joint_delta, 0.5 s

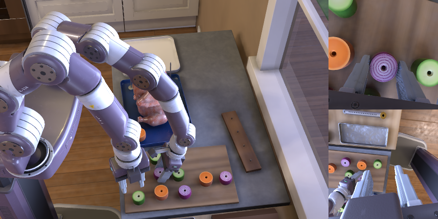R joints 3 2 36 118 0 23 60, 334 -204 1134, 0 0 -100, -89 -45 0, 40. L joints -18 85 15 59 18 41 16, 397 28 833, -36 -10 -93, -24 97 -1, 46. Torso joints 906. Base. Camera 465 -837 2195, -4 65 -76, 100 7 0

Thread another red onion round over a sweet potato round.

R499499500501500500501500 L530344550641461474439497 B500500500
